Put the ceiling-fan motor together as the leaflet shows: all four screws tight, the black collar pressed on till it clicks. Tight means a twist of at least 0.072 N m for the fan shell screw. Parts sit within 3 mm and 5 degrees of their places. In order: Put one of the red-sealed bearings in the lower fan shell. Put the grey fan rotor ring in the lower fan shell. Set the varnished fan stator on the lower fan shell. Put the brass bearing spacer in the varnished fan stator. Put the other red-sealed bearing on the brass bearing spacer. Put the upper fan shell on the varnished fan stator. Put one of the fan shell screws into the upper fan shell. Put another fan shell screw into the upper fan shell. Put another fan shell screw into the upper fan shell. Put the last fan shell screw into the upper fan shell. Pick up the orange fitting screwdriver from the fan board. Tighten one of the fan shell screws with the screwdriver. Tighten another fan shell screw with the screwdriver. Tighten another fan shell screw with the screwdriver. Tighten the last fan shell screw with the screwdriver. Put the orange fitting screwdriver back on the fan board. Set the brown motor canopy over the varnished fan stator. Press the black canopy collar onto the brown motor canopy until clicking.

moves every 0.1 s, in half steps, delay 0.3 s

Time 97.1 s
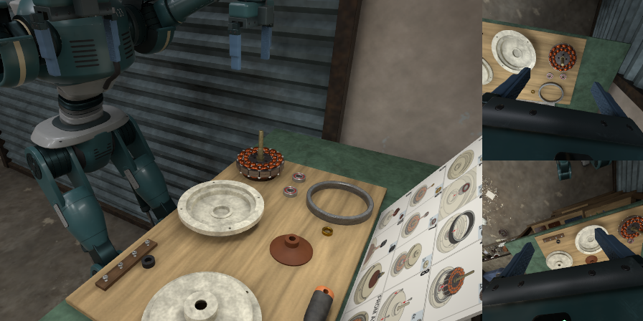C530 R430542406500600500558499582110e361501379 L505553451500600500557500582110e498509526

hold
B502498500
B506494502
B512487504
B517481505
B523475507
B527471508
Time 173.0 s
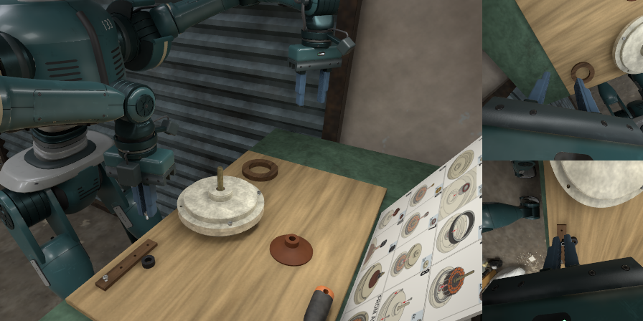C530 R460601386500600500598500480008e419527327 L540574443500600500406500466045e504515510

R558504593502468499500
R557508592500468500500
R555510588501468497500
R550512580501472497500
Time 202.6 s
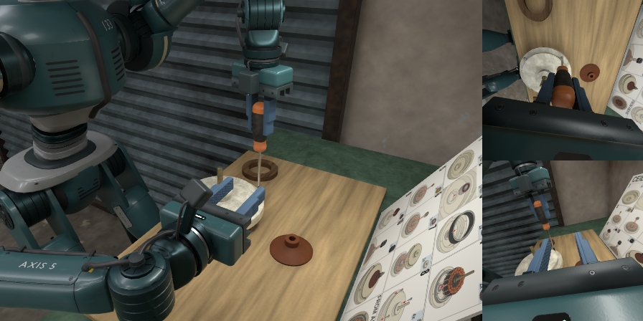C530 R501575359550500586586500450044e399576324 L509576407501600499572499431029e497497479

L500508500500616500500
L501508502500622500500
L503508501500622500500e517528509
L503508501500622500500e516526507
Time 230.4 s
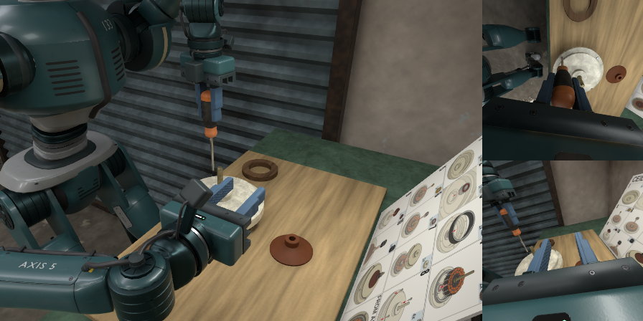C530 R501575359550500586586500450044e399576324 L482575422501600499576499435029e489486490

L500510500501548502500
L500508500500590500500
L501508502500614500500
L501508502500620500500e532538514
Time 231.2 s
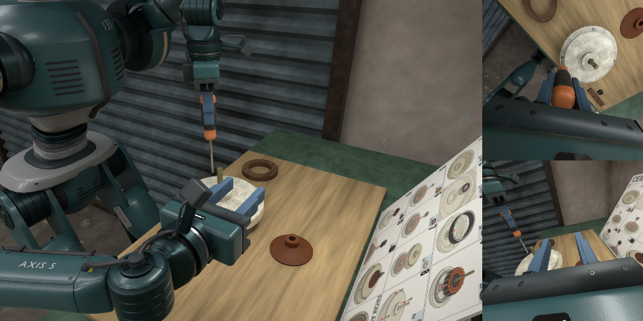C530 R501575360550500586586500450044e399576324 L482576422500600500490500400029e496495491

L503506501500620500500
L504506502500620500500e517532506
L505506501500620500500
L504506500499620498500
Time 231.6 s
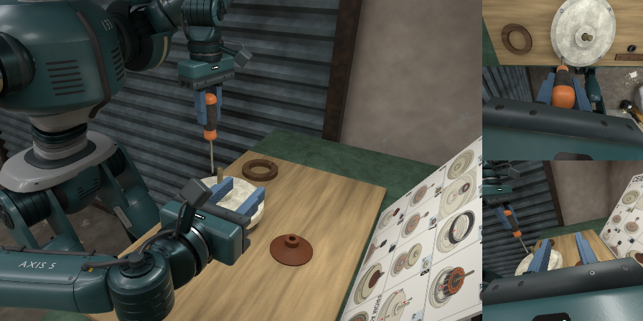C530 R501575359550500586586500450044e399575324 L482576422499600500418500443029e501502493

L504506500499620498500e514526501
L504506500499620498500
L504506500499620498500
L504506500501620497500e511524498
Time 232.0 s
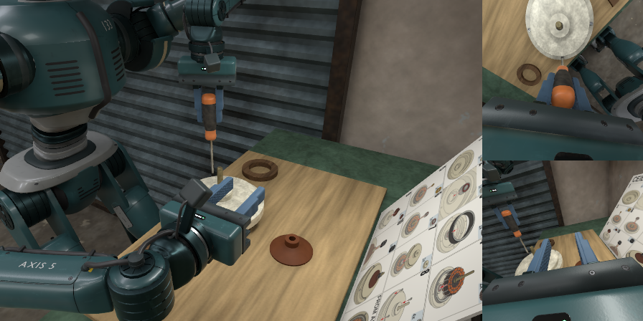C530 R501575360550500586586500450044e399575324 L482576422499600501403499524029e504508493

L504506500501620497500
L503506498501622497500
L504506500499620498500e507522500
L504506500499620498500
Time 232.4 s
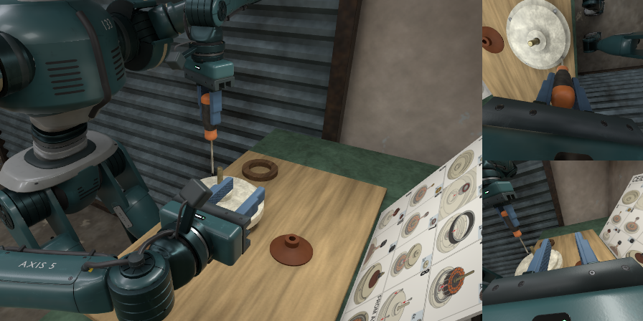C530 R501575359550500586586500450044e399575324 L482576422499600501465499594029e507513493

L503506498501620497500
L503506498501620497500e507520496
L503506498501620497500
L504506500499612498500
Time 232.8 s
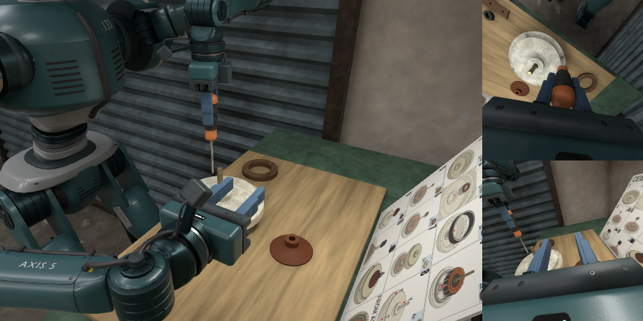C530 R501575360550500586586500450044e399576324 L482576422499600501539499592029e508518492

L504506500499572498500
L504506500499528498500
hold
L502506499
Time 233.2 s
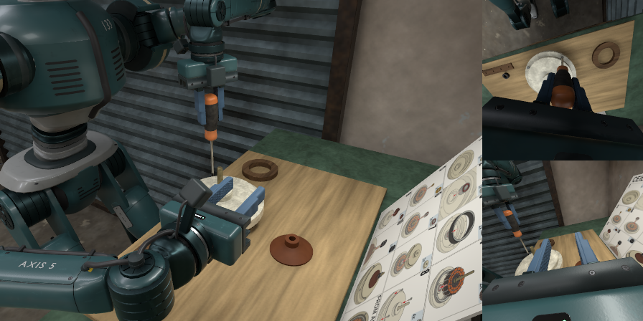C530 R501575360550500586586500450044e399576324 L482576422499600500591501542029e509522492

hold
L502500499
L503494501498492497500
L503492501498452497500e494482501
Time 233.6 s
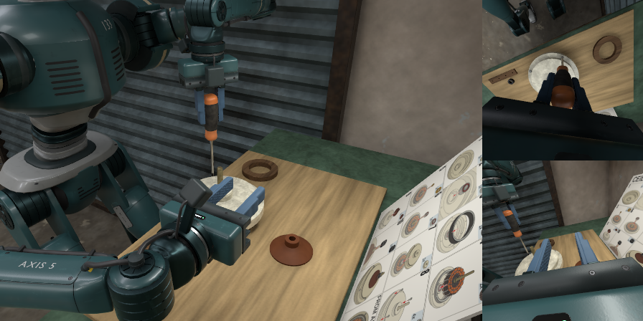C530 R501575360550500586586500450044e399576324 L482576422499600501591500541029e510522492

L503494501499408498500e492474502
L502498499499386498500
L500500500498380501500
L499498503498380501500e491478505
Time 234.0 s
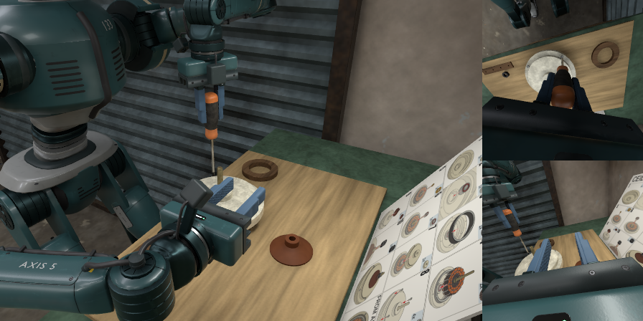C530 R501575359550500586586500450044e399575324 L482575422500600501565499576029e509519492

L499498503498380501500
L500498500498380501500e490474503
L500500500498378501500
L500500500498380501500
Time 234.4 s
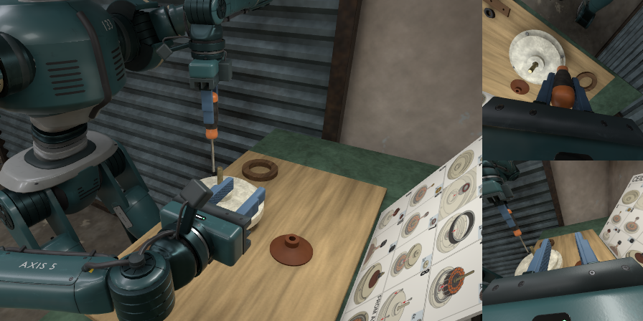C530 R501575360550500586586500450044e399576324 L482575422500600501485499599029e507514493

L498500501498380501500e487474501
L498500501500380500500
L497500499500380500500
L497500499498380501500e486472499
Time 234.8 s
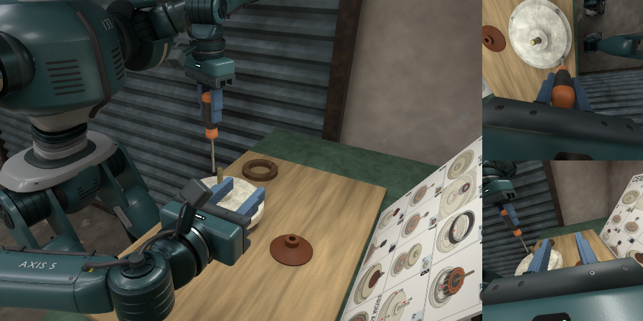C530 R501575359550500586586500450044e399575324 L483575422499600500421499561029e505510494

L498498501498380501500
L498498501500380500500
L499500498500380500500e481468495
L499500498500380500500
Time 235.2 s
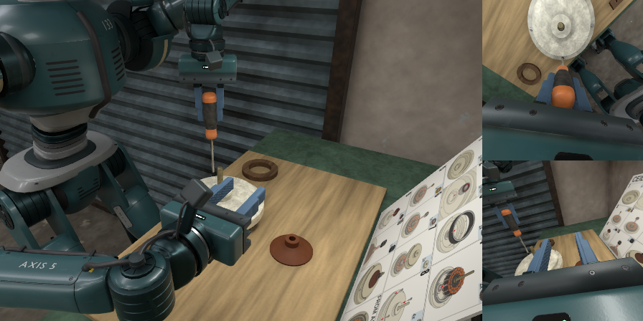C530 R501575359550500586586500450044e399575324 L482575422499600500402499479029e502504494

L499500498500380500500
L499500498500380500500e475466494
L499500498499380498500
L499498498500380500500
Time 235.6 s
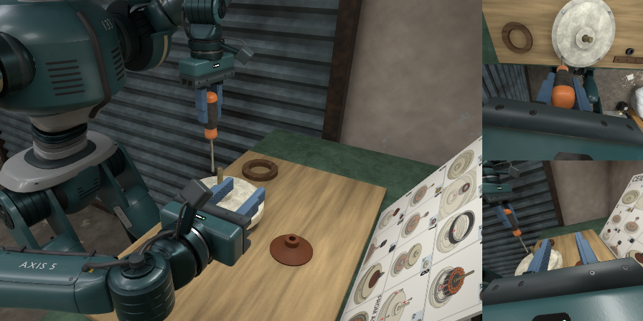C530 R501575360550500586586500450044e399575324 L482575422499600500462499407029e498498493

L498500501498388501500e471464490
L500500500498428501500
L500498500500472500500
hold
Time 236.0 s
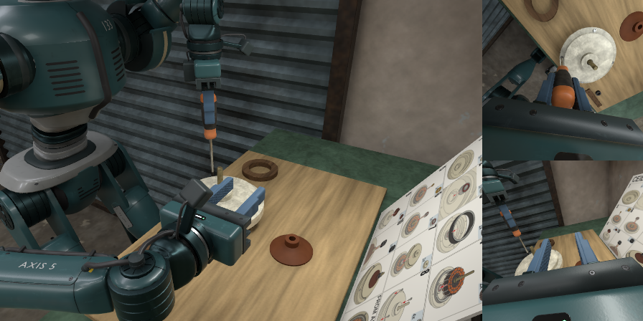C530 R501575359550500586586500450044e399576324 L482575422500600499534499406029e492490491

hold
L500508500
L501514502500508500500
L501512502500548500500
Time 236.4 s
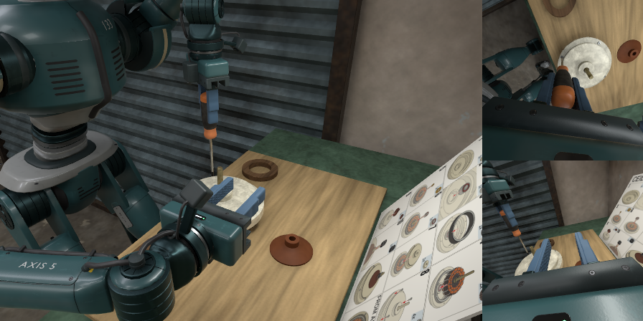C530 R501575359550500586586500450044e399575324 L482575422500600499546499411029e491489490

L501508502500592500500
L501508502500616500500
L501508502500620500500
L503508501500622500500e523534507
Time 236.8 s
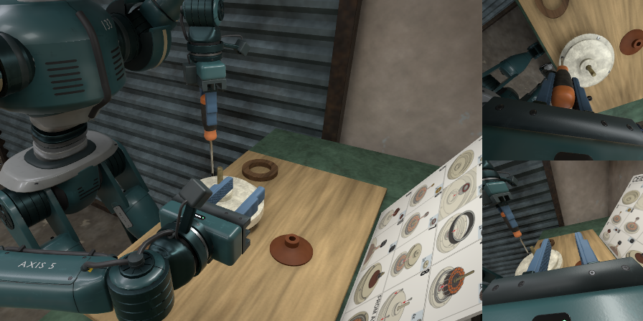C530 R501575360550500586586500450044e399575324 L482576422500600500505500400029e494492491

L503506501500622500500
L503506501499622498500
L503506501499622498500
L504506500499622498500e518530503
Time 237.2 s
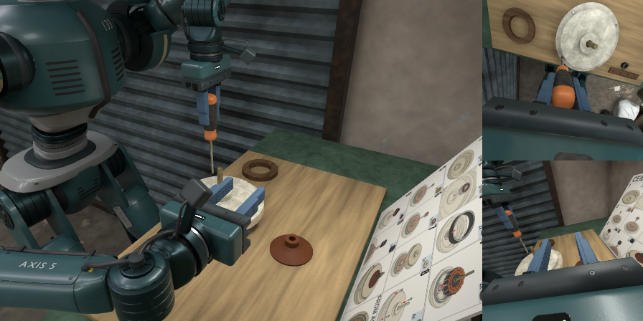C530 R501575360550500586586500450044e399576324 L482576422499600500435499424029e499499492

L504506500499622498500
L504506500499622498500
L504506500499620498500e514530501
L504506500499620498500
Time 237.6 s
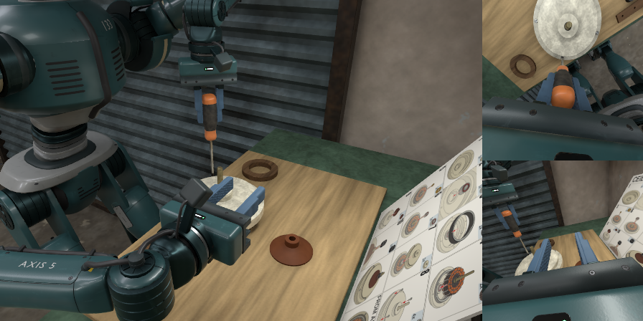C530 R501575359550500586586500450044e399575324 L482576422499600500401499512029e503506493

L503506498501622497500e511524498
L503506498501624497500
L503506498501622497500e511524498
L504506500499622498500
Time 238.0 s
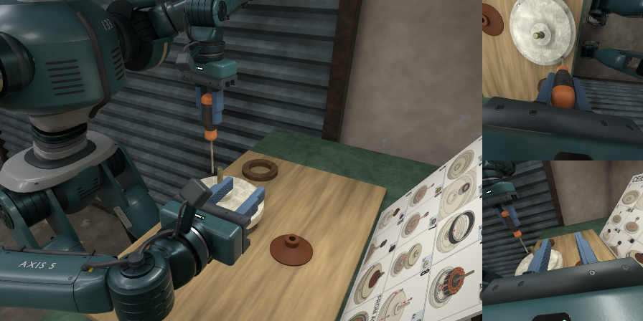C530 R501575360550500586586500450044e399576324 L482576422499600501435499576029e506511493

L504506500499622498500e507520500
L503506498501622497500
L503506498501622497500
L503506498501622497500e508522498
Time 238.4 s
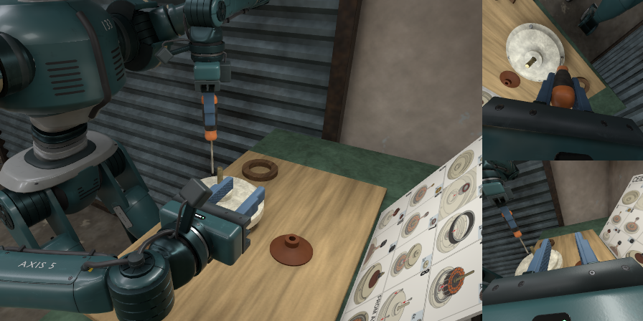C530 R501575360550500586586500450044e399576324 L482576422499600501527500596029e508516493

L504506500499614498500
L503500501501574497500
L503494501501522497500
L503492501499458498500e494484501
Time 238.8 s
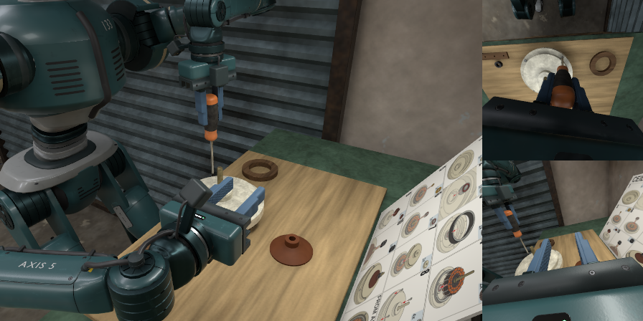C530 R501575360550500586586500450044e399575324 L482576422500600500585500553029e509520492

L503494501499408498500e492476502
L500498500499384498500
L500498500498380501500
L500500500498380501500e492478502
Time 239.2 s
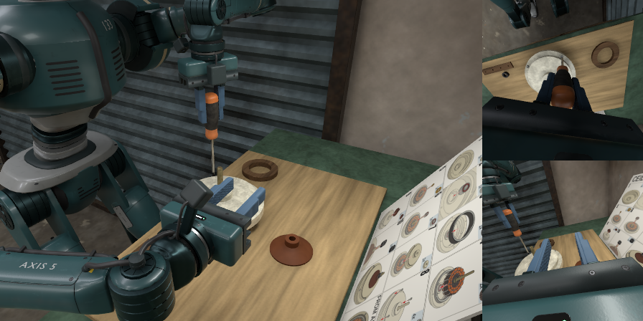C530 R501575360550500586586500450044e399576324 L483575422501600500565499576029e508518493

L501500502498380501500
L498500501498380501500e489474502
L498500501498380501500
L498498501498380501500
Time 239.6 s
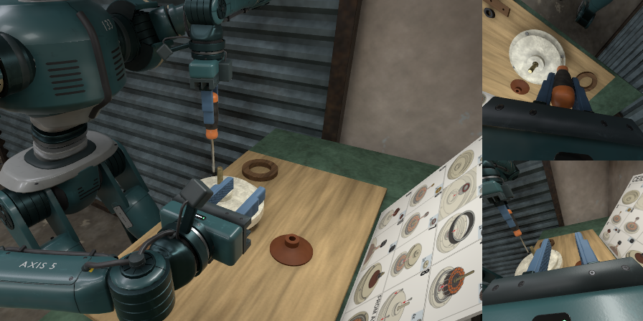C530 R501575359550500586586500450044e399575324 L483575422500600501484499599029e507514493

L498498501500380500500e487474498
L497500499500380500500
L499500498500380500500e486470499
L500500500497380499500
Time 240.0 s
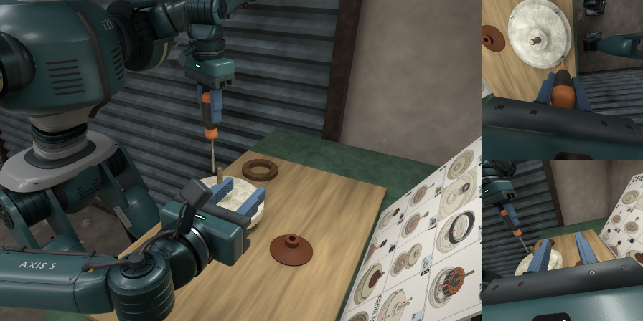C530 R501575359550500586586500450044e399575324 L482575422499600500421499561029e505509494

L500498500497380499500
L498500501498380501500e481468500
L497500499498380501500
L497500499500380500500
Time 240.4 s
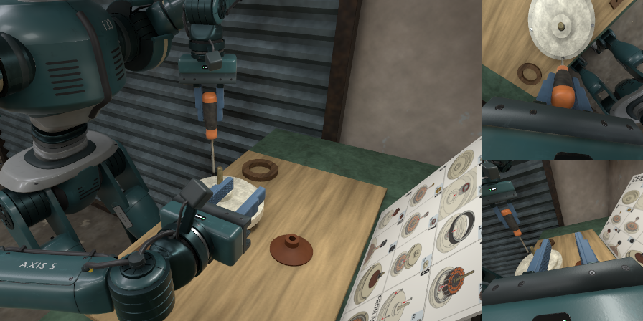C530 R501575360550500586586500450044e399575324 L482575422500600500402500479029e502503494

L499498498500380500500e477466493
L499498498498380501500
L499500498498380501500
L500500500500380500500e468462489
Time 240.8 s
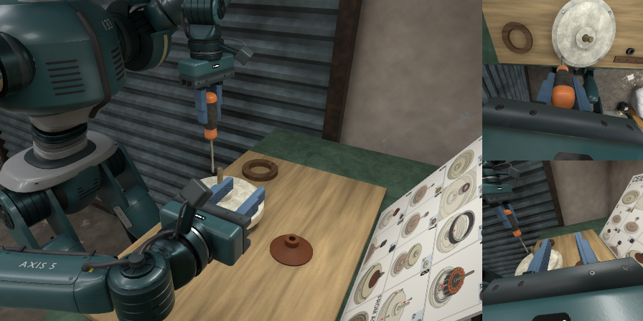C530 R501575359550500586586500450044e399575324 L482575422500600499453499412029e497496492

L500500500500388500500
L500498500500428500500
hold
L500500500500496500500
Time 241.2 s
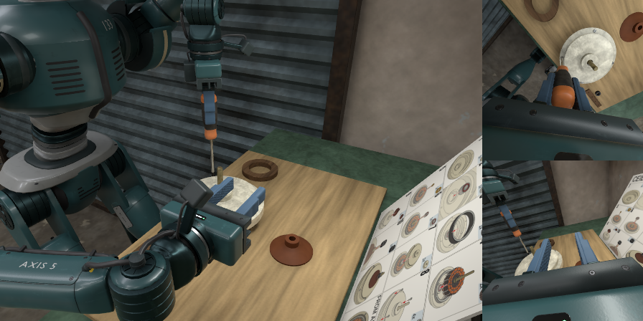C530 R501575359550500586586500450044e399576324 L482575422501600499541499409029e491489490

hold
hold
L500506500
L500512500500508500500
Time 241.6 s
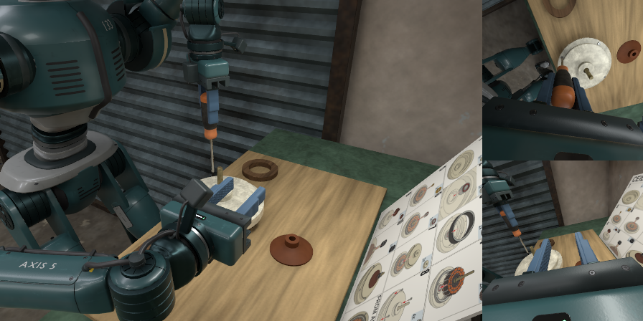C530 R501575359550500586586500450044e399576324 L482575422501600499546499411029e490488490

L500512500500548500500
L500508500500592500500
L501508502500616500500e529536510
L501508502500620500500e529536510
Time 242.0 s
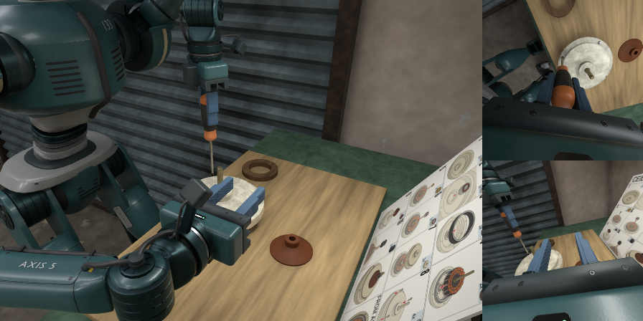C530 R501575359550500586586500450044e399576324 L482576422501600500525500403029e492489490

L503508501500622500500e528536509
L503508501500622500500e526538508
L503506501500622500500e523538507
L503506501500622500500
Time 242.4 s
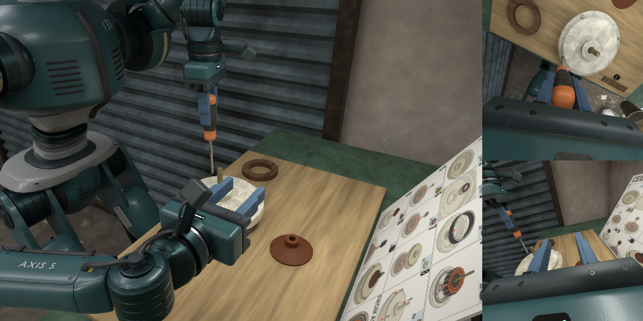C530 R501575359550500586586500450044e399575324 L482576422500600500444500417029e497496492

L503506501500622500500
L504506502500622500500e518530503
L504506500500622500500
L504506500500622500500
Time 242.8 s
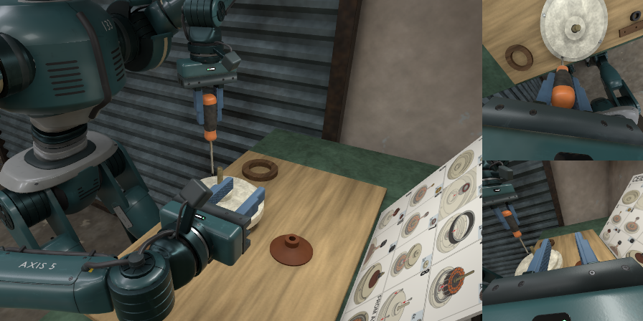C530 R501575360550500586586500450044e399576324 L482576422499600500401499490029e502504493

L504506500499622498500e513528502
L504506500499622498500
L504506500501622497500
L503506498501620497500e510524497
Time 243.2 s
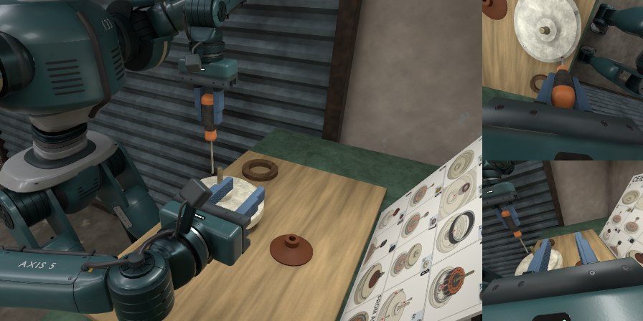C530 R501575359550500586586500450044e399575324 L482576422499600501421499561029e505509493

L503506498501622497500
L503506498499622498500e508520502
L504506500499622498500
L503506498499622498500
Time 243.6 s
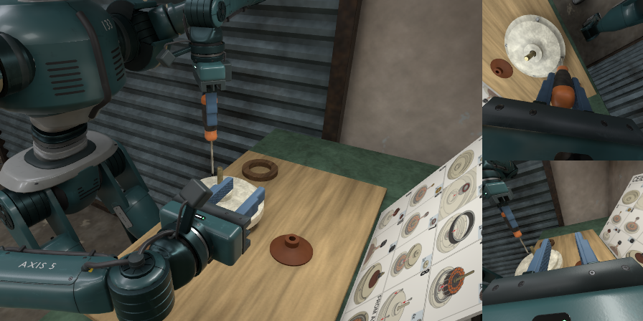C530 R501575360550500586586500450044e399576324 L482576422500600501506499600029e507514493

L503506498501620497500e508522498
L503506498501612497500
L502500499501574497500
L503494501499522498500
